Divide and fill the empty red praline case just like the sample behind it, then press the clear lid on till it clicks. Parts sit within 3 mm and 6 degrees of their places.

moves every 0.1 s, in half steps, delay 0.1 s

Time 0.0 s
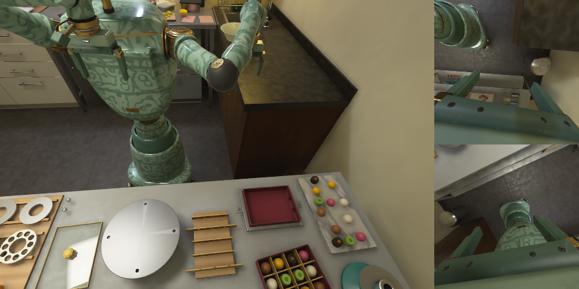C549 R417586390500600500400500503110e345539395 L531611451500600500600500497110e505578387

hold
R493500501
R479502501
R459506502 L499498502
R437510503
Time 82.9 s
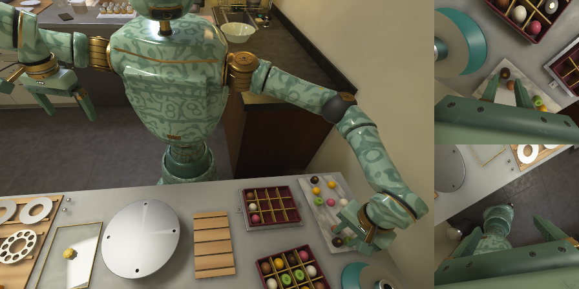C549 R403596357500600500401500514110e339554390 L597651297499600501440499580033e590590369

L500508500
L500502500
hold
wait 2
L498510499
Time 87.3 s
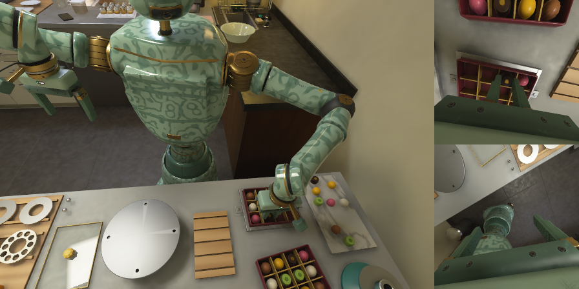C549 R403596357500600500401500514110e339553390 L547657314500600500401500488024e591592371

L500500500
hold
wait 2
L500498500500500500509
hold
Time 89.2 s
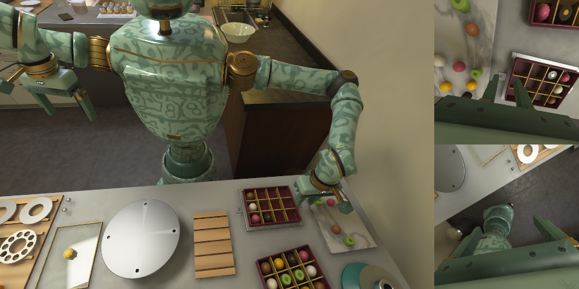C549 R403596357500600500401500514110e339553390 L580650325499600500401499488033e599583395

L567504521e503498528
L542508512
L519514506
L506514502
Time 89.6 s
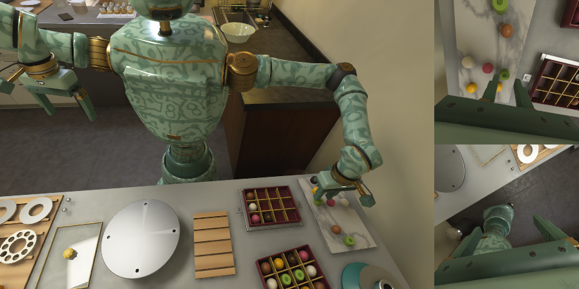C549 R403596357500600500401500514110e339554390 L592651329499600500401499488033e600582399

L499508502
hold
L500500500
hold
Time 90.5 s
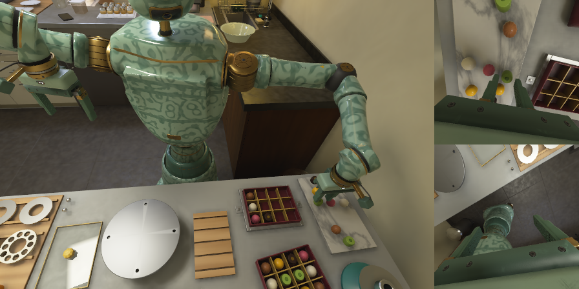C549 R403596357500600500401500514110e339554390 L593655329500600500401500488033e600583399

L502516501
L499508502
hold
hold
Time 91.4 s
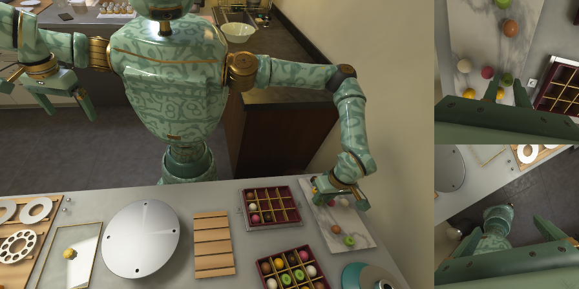C549 R403596357500600500401500514110e339554390 L593658329500600500401500488027e599583398

L499500502500500500497
hold
L500498500500500500497
hold
L500492500
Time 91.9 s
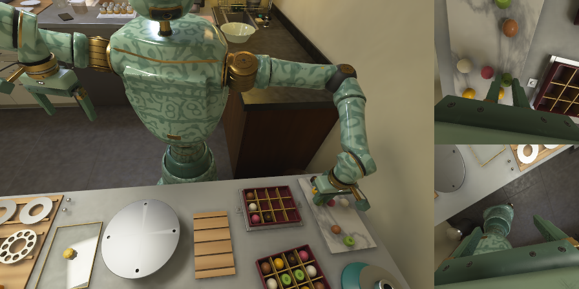C549 R403596357500600500401500514110e339554390 L593658329500600500401500488024e599583398

L497480501
L481466500
L451458496
L422466494
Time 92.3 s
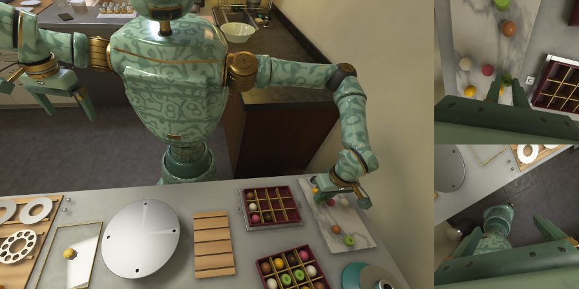C549 R403596357500600500401500514110e339554390 L592654329500600500401500488024e600583399

L401482492
L391494490
L389500490
L391500490
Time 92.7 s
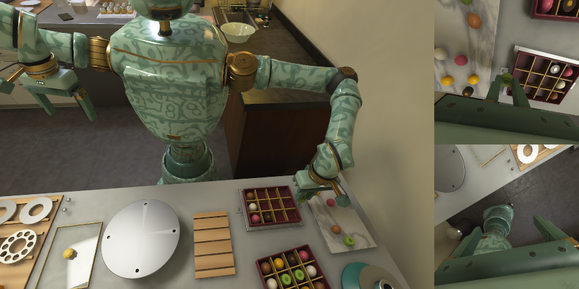C549 R403596357500600500401500514110e339554390 L572649327500600500401500488024e599584393

L389502492
L407512494
L444532496e484514459
L473540499e489506475
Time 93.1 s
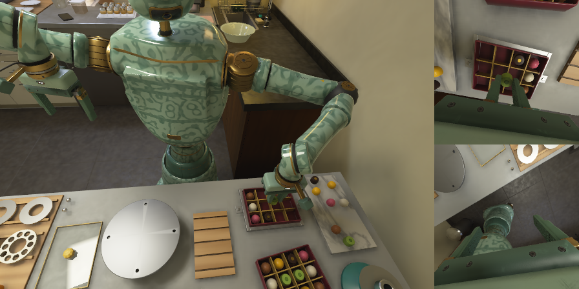C549 R403596357500600500401500514110e339554390 L549650325500600500401500488024e595589380

L490532499e497502490
L497518501e500506500
L500508500
hold
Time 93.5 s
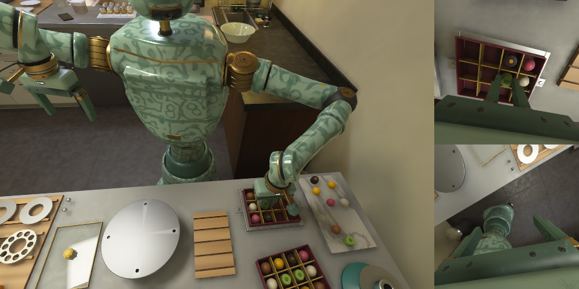C549 R403596357500600500401500514110e339554390 L546658324500600501401500488024e594591376

L502500501
hold
hold
hold
L499500502500500500509
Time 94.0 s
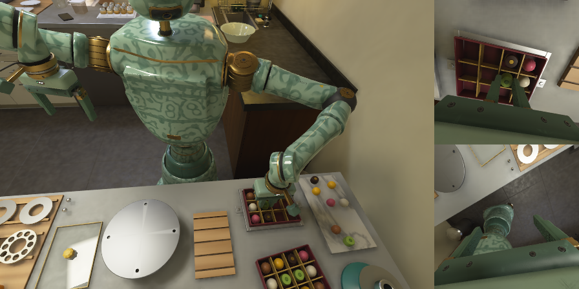C549 R403596357500600500401500514110e339554390 L546658324500600500401500488024e594591376

hold
hold
hold
L502492501
L504478501
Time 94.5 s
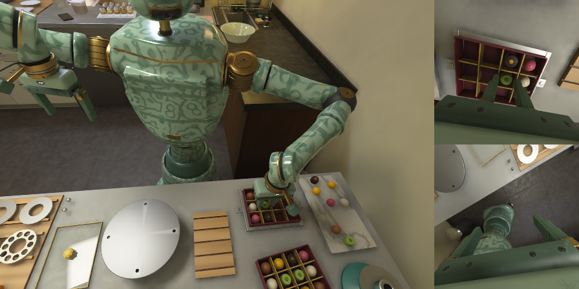C549 R403596357500600500401500514110e339554390 L546658324500600500401500488033e594591376

L521466507
L550462515
L577470522
L594486528
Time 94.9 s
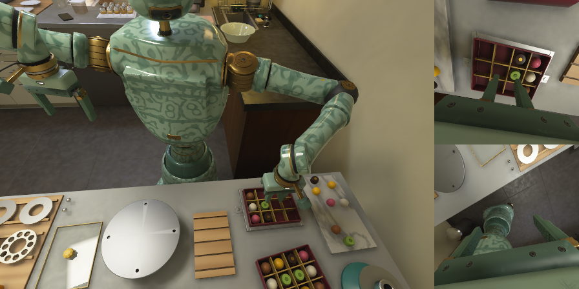C549 R403596357500600500401500514110e339554390 L556650327500600500401500488033e597587385

L603496531
L603498531
L602498530
L602500530e503488558
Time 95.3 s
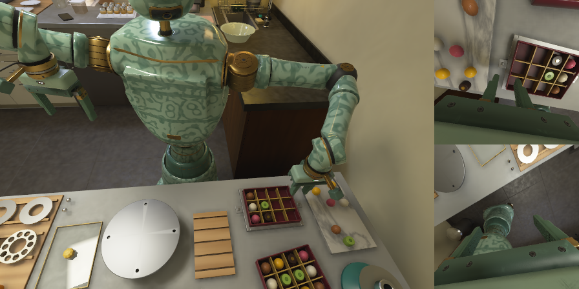C549 R403596357500600500401500514110e339554390 L578650334499600500401499488033e600581401

L594502528
L574504523
L547508516
L521514507
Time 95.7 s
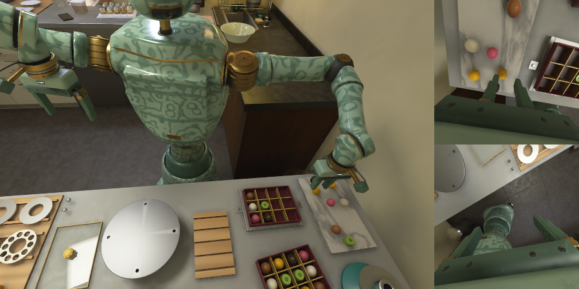C549 R403596357500600500401500514110e339553390 L593651339499600500401499488033e600580408

L506514502
L502508501
hold
hold
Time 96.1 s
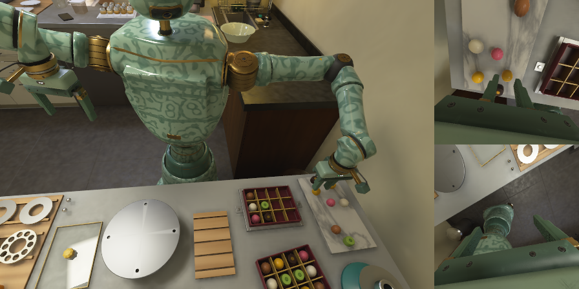C549 R403596357500600500401500514110e339553390 L595653339499600500401500488033e600580409

L498500499
hold
hold
hold
L499510502
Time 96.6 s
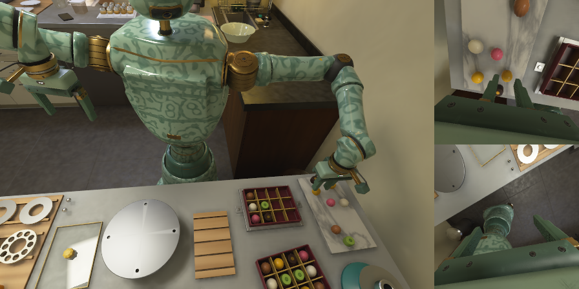C549 R403596357500600500401500514110e339553390 L595653339500600500401500488033e600580408

L499522502
L499522502
L499518502
hold
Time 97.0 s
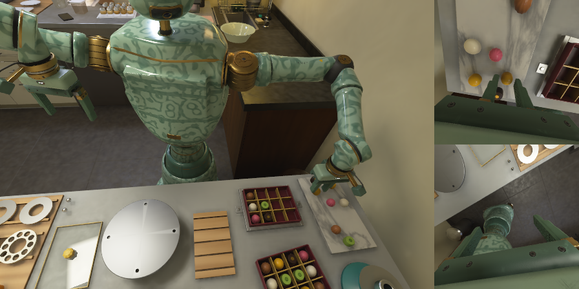C549 R403596357500600500401500514110e339553390 L594657339500600500401500488033e600580408

L500502500
hold
hold
L500498500500500500497
hold
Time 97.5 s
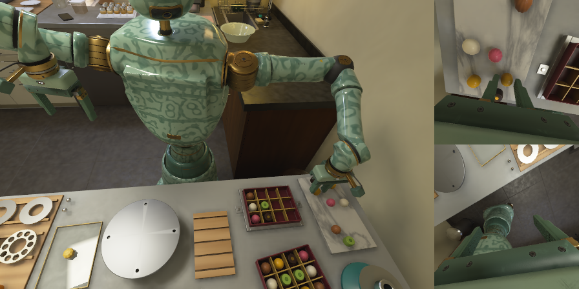C549 R403596357500600500401500514110e339553390 L594658339500600500401500488030e600580407

L499500502500500500497
L499500502
L500498500500500500497
L500498500
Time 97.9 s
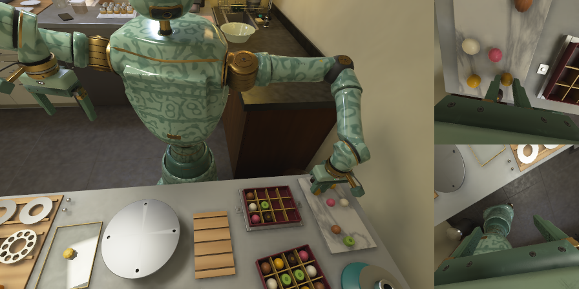C549 R403596357500600500401500514110e339553390 L594658339500600500401500488024e600580407

L500500500500500500497
hold
L499498502
L499486502
L496474501
L475464498
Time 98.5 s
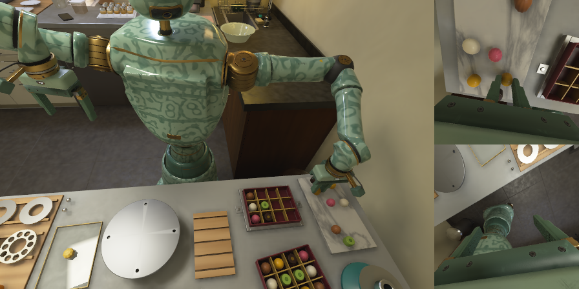C549 R403596357500600500401500514110e339553390 L594657339500600500401500488024e600580407

L451462496
L426472494
L408486492
L401496492
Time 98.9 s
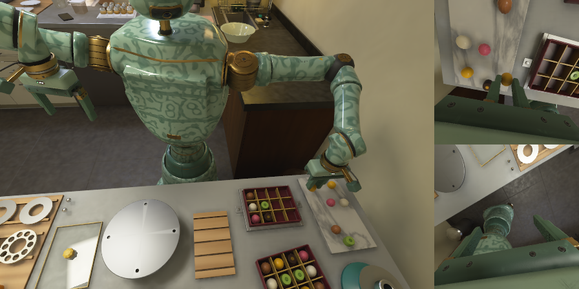C549 R403596357500600500401500514110e339553390 L584650338500600500401500488024e600579407

L400500491
L401500492
L401500494
L405502493
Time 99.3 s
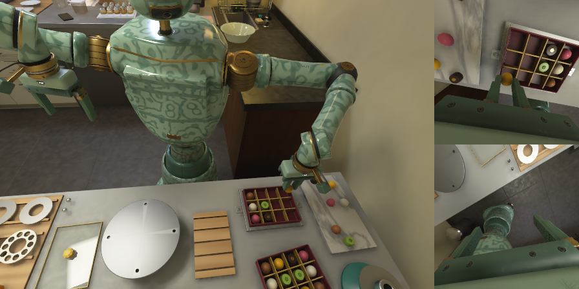C549 R403596357500600500401500514110e339553390 L563650336500600500401500488024e599582397

L412508493
L441522495
L473536499
L493534502
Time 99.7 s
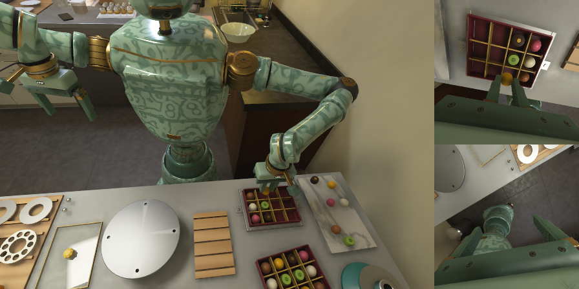C549 R403596357500600500401500514110e339553390 L545652334500600501401500488024e597587384

L499522502
L500510500
L500504500
hold
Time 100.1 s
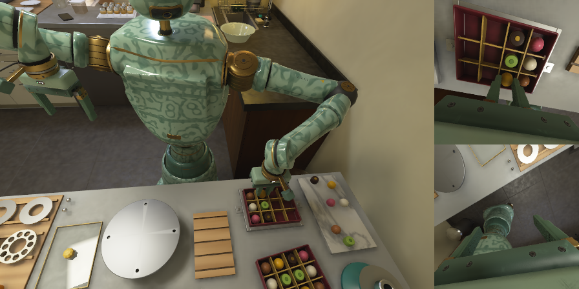C549 R403596357500600500401500514110e339553390 L544658334500600501401500488024e596589382

hold
hold
L500498500498500499510
hold
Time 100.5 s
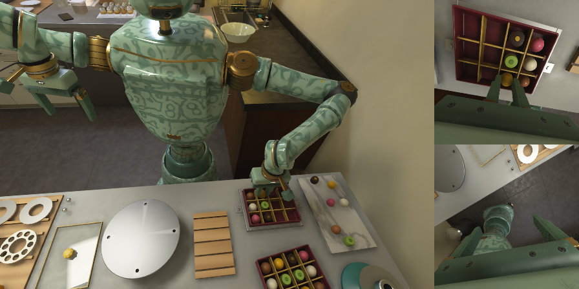C549 R403596357500600500401500514110e339553390 L545658334500600500401500488024e596589382

hold
hold
L500494500
L502482501
L518470504
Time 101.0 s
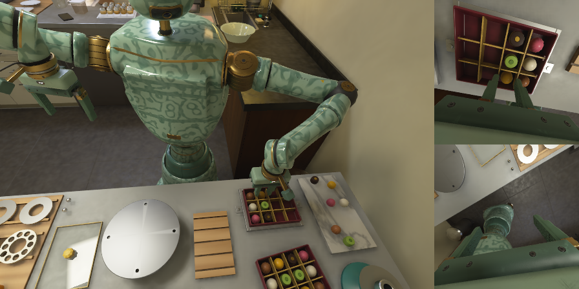C549 R403596357500600500401500514110e339553390 L545657334500600500401500488034e596588383

L544464509
L569470513
L588482515e514478570
L595494518e510486571
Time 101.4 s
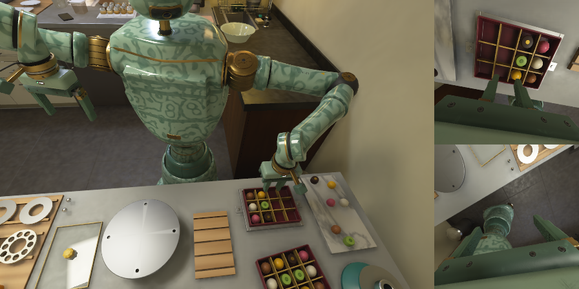C549 R403596357500600500401500514110e339553390 L553651336500600500401500488034e598584391

L598498517e504484563
L600500517e501482558
L599502519
L600500517
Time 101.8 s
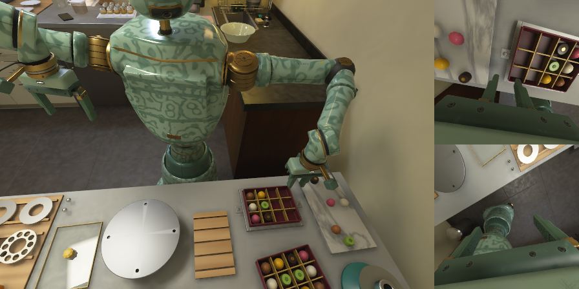C549 R403596357500600500401500514110e339553390 L574650340499600500401499488034e600581405

L598498517
L599498519
L595500518e497494520
L584502514e499502510
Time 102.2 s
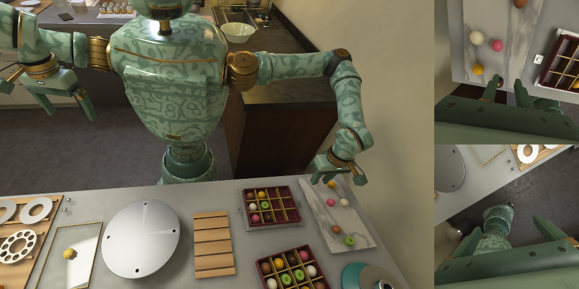C549 R403596357500600500401500514110e339553390 L596650344499600500401499488034e599577413

L564504511
L540508507
L516514503
L504514499
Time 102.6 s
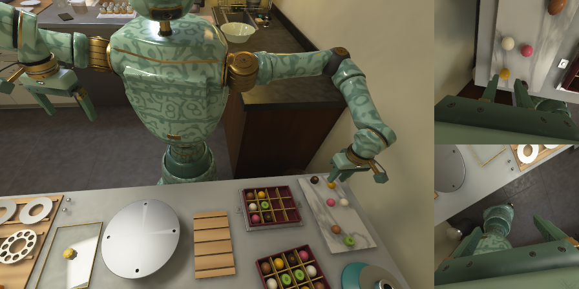C549 R403596357500600500401500514110e339554390 L611652346500600500401499488034e599578415

hold
L500502500
hold
L499500502502500501500
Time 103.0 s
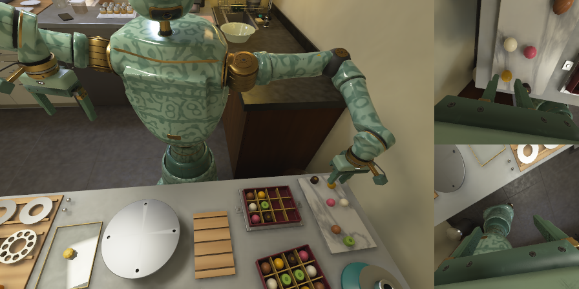C549 R403596357500600500401500514110e339554390 L611653346500600500401500488034e599578414

hold
hold
L499510502
L499520502
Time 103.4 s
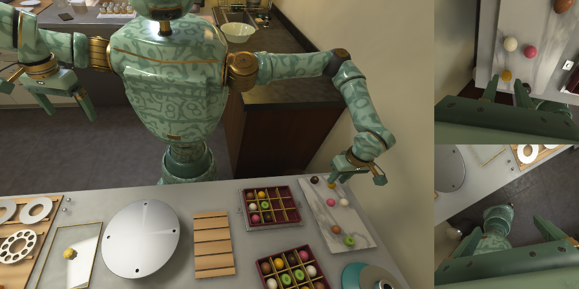C549 R403596357500600500401500514110e339554390 L611654346500600500401500488034e599578414

L499522502
L500516500
L499508502
hold
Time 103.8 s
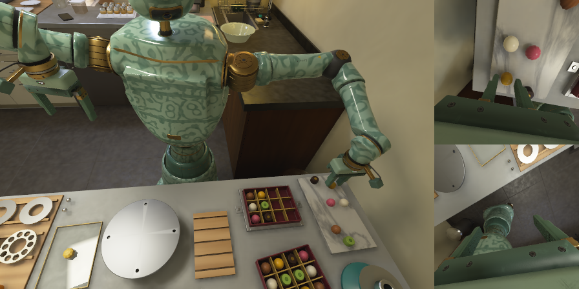C549 R403596357500600500401500514110e339554390 L611658346500600501401500488034e599579413

hold
L500500500
L500500500500500500497
hold
L500498500500500500497
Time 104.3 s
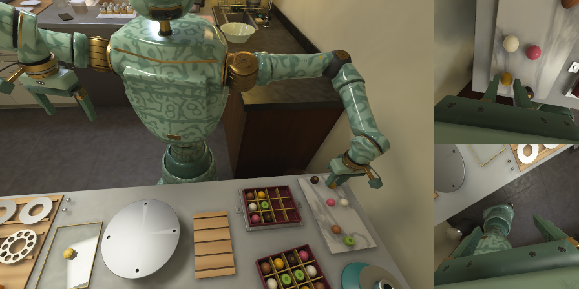C549 R403596357500600500401500514110e339554390 L611658346500600500401500488031e599579413

hold
L500500500498500499497
hold
L499500502500500500497
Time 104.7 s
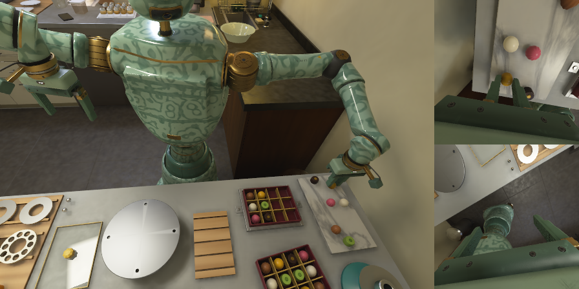C549 R403596357500600500401500514110e339554390 L611658346500600500401500488025e599579413

hold
L499496502
L500488500
L496476499
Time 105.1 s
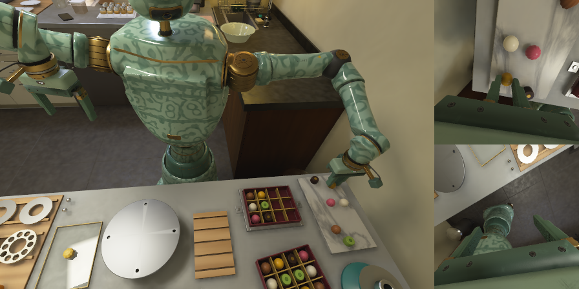C549 R403596357500600500401500514110e339554390 L611657346500600500401500488024e599578413

L477464488
L455460476
L434472463
L420488456e504520463
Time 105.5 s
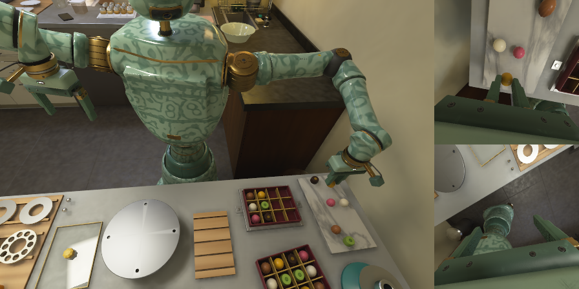C549 R403596357500600500401500514110e339554390 L604650343500600500401500488024e599577413

L413496451e504524453
L411498451
L411500451
L412500453
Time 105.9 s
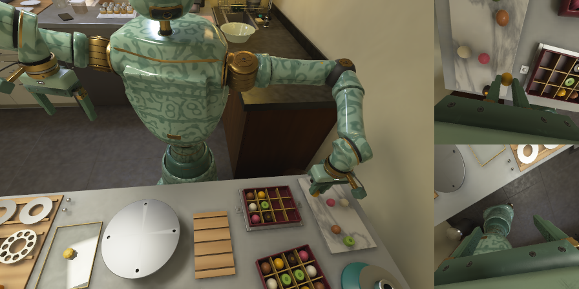C549 R403596357500600500401500514110e339553390 L586650332500600500401500488024e600581403

L411500451
L413500451
L412502453
L422508456
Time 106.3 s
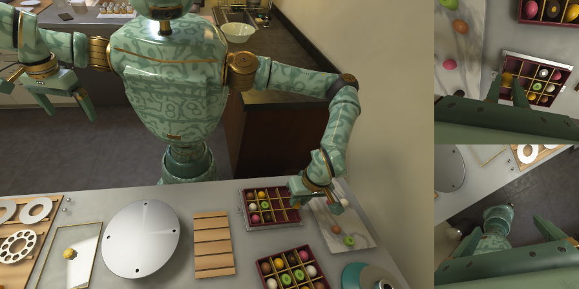C549 R403596357500600500401500514110e339553390 L566650321500600500401500488024e598586388

L450522472
L477536488
L492534497
L497524501
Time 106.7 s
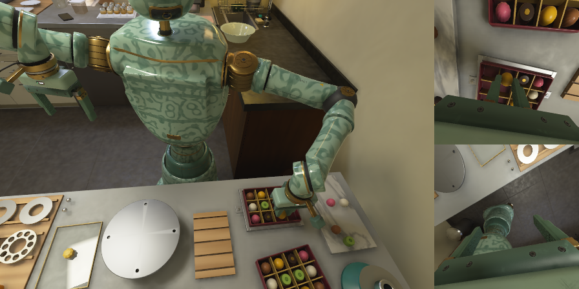C549 R403596357500600500401500514110e339553390 L557656316500600501401500488024e594590376

L499510502
L500504500
hold
hold
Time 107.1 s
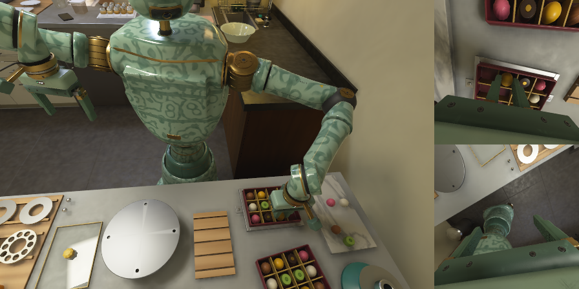C549 R403596357500600500401500514110e339553390 L557658316500600500401500488024e594591376

hold
L501498503500500500510
hold
hold
hold
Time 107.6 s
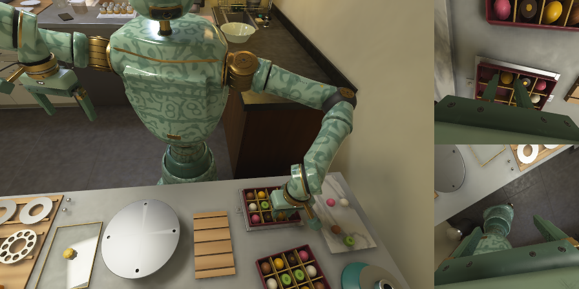C549 R403596357500600500401500514110e339553390 L557658316500600500401500488034e594591376

L500492500
L503478499
L522466493
L551462481
L577472471
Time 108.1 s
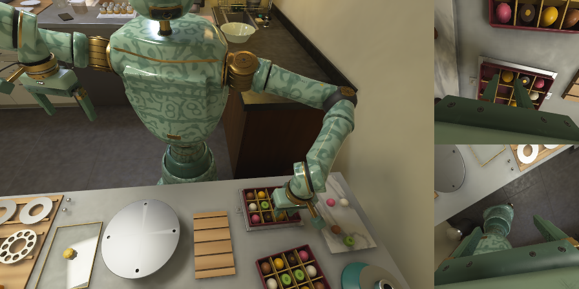C549 R403596357500600500401500514110e339553390 L560653315500600500401500488034e594589378

L594486465
L601496463
L607498460
L604500462
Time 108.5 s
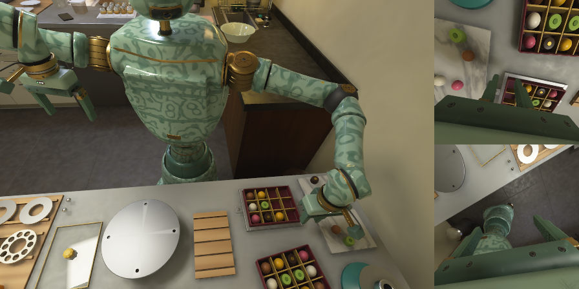C549 R403596357500600500401500514110e339553390 L578650308499600501401499488034e595589378

L604500462
L594502465
L575502473
L549508481
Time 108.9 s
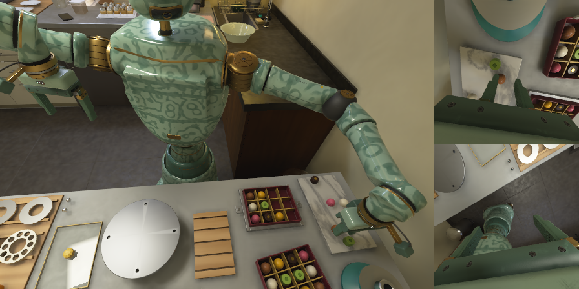C549 R403596357500600500401500514110e339553390 L602650300499600501401499488034e591590369

L522516491
L507516498
L502510501
hold
